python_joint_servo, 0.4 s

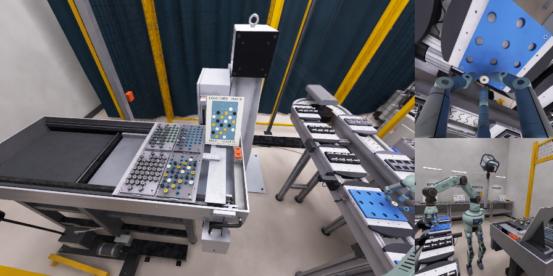R joints 56 45 69 5 62 -54, 339 -520 53, -1 0 -100, 100 -7 -1, 29, tips 0 -23 147, 19 11 147, -19 11 146. Torso joints 302. Base. Camera 54 212 626, 75 1 -66, 2 -100 0
arm.servo_j([0.984, 0.793, 1.206, 0.091, 1.088, -0.951])
arm.gripper.move(0.029)
arm.move_thumb(0.000, -0.023, 0.147)
arm.move_index(0.019, 0.011, 0.147)
arm.move_middle(-0.019, 0.011, 0.146)
torso.move(0.302)
base.move(0.000, 0.000, 0.000)

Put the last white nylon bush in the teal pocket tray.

arm.servo_j([0.982, 0.805, 1.219, 0.092, 1.062, -0.952])
arm.move_middle(-0.019, 0.012, 0.147)
